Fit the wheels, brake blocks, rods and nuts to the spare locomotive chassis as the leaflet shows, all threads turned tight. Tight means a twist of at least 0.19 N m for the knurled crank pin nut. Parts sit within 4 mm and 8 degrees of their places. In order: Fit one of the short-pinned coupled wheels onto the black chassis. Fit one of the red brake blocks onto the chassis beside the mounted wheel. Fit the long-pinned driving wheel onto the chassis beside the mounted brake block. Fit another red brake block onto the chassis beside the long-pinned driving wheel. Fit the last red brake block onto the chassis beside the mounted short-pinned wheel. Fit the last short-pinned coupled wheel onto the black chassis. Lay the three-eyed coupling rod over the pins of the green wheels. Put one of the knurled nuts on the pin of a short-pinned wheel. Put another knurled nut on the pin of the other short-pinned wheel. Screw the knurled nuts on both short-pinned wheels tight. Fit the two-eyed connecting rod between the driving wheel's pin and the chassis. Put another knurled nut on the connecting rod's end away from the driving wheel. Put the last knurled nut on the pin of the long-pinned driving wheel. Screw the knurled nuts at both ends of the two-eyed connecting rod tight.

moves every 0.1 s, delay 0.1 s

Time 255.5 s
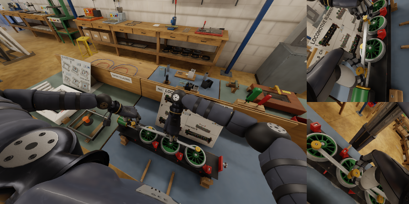C548 R523638313500600500467500406017t515531624i524563625m506563624r490540559l479540554e582579286 L466638334500600500401500488017t517469624i524437625m506438625r491460559l479460553e376557303

R500500499500535500500t502513496i499495498r500501498l500501498 L500500499500536500500t499487496i499507498
R499500499500540500500l500501498e530505479 L500500499500541500500t499488497m500505498l500499499
R499500499500545500500r499501499 L500500499500546500500t500490497i499506498r500499499e523506532
R500500500500548500500t502515496r499501499 L500500499500549500500t500491497i499505498m500504498l500499499
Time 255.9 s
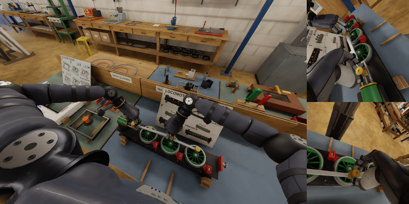C548 R523638313501600500421501439018t515530624i524563624m506563624r490542557l478542551e594581278 L466638333500600500411500545017t515469624i524437625m506437625r490459557l478459552e381560311

R500500500500549501500t503517495i499494499m500494498 L500500499501549500500t500492498i499504499r500499499
R500500499501547501500t503517495r500501499 L499500498501547500500r500499499e531505530
R499500499501545500500i499493498 L499500499500545501500t500487496i499505498m500505498r500498499
R499500499500543500500t502515496e514507479 L499500499500544501500i499505499
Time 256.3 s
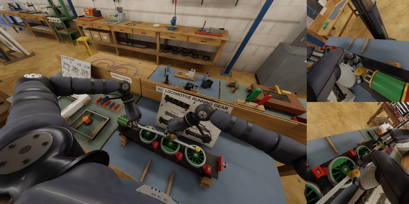C548 R523638313501600500400501507018t515531624i524563625m507563625r490543556l478542551e607582266 L466638333501600500464500593018t515471624i524438625m506438625r490458556l478458551e393562325

R499500499500543501500e507521478 L500500499500543500500t501486496
R499500499500544500500t502514496i499495498m499494498 L500500499500543500500t501485496i499506499
R500500500500544500500t503514496i499496499m499495498e494527488 L499500499501544501500e528499517
R500500500500546500500t504512497 L499500499501545501500t499487497i499505498
